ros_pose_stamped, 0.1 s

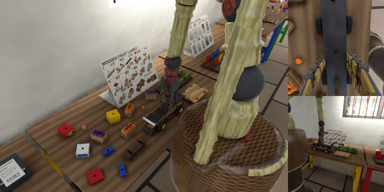R 422 -65 105, 1 0 -100, -96 -28 0, 55. Base. Camera -237 570 871, 64 -46 -62, -55 -83 4
pose: {position: {x: 0.4225, y: -0.0645, z: 0.1053}, orientation: {x: -0.799, y: 0.601, z: -0.003, w: 0.000}}
gripper: {position: 0.0549}
base: {forward: 0.0000, left: 0.0000, turn_left: 0.000}

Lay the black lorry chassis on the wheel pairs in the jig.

pose: {position: {x: 0.4224, y: -0.0644, z: 0.1029}, orientation: {x: -0.799, y: 0.602, z: -0.004, w: 0.001}}
gripper: {position: 0.0454}
